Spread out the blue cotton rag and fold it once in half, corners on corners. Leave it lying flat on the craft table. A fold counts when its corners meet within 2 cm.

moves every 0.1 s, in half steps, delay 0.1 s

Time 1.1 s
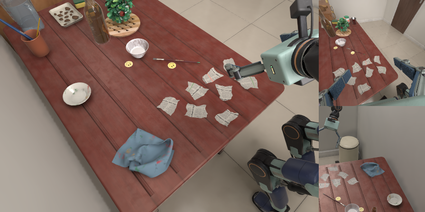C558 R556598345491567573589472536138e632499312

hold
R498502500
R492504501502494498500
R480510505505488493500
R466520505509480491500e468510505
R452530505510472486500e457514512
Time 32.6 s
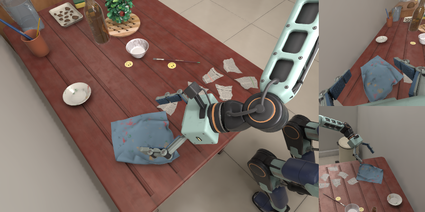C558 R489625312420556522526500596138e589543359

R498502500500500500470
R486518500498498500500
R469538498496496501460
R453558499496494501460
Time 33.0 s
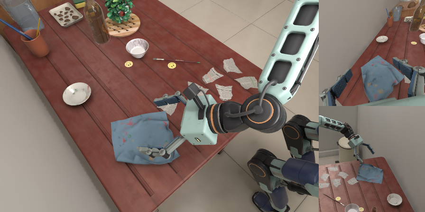C558 R488627312420556521526501597127e589544359

R445570496494492503460e469568507
R445574496494490503460e471576510
R449572497494490503460
R467566497496494503460
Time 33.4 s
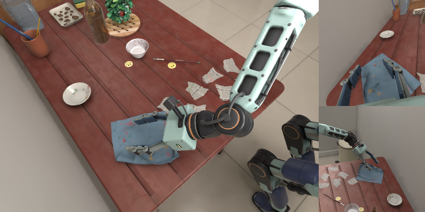C558 R476641312419556515521504598071e582557360

R486560500498498500460
R496544501500500500467
R500530498
R501514490502500500513e493516495
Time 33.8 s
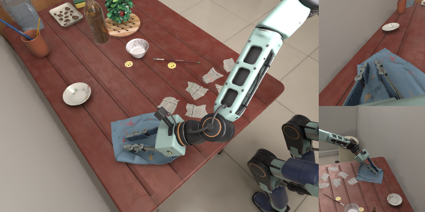C558 R472654311418556512518506598013e578567359

R501504480504498499537
R501504476504500499500
R498504474504500497540
R497506476502500498532
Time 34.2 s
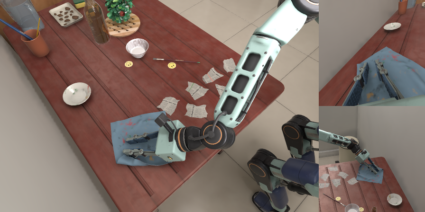C558 R472655308417555513518503598031e576569356

R495506479500500498537
R493506479
R491506479500500498527
R491506477
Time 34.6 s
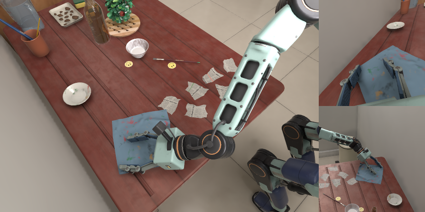C558 R470655303418555514518502598082e574570352

R489508477498500500530
R489508477
R487504480e492514485
R494480487e499494496
